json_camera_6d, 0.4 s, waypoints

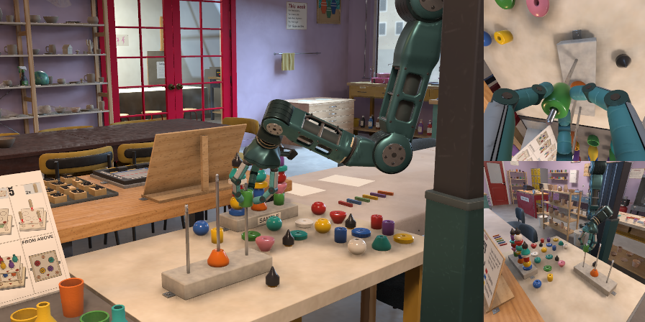R 21 89 1415, -26 91 32, 2 34 -94, 30, tips 0 -26 153, 15 9 149, -23 14 153. Base. Camera 549, -1 -98 -19
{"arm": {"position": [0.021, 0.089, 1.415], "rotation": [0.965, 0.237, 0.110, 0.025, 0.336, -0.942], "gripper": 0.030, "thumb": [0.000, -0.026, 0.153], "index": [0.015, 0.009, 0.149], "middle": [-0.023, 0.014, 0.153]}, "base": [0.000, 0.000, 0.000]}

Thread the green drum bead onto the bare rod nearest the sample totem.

{"arm": {"position": [0.022, 0.166, 1.430], "rotation": [0.947, 0.294, 0.130, 0.013, 0.369, -0.930], "gripper": 0.016, "thumb": [0.000, -0.020, 0.151], "index": [0.016, 0.010, 0.149], "middle": [-0.016, 0.008, 0.150]}, "base": [0.000, 0.000, 0.000]}
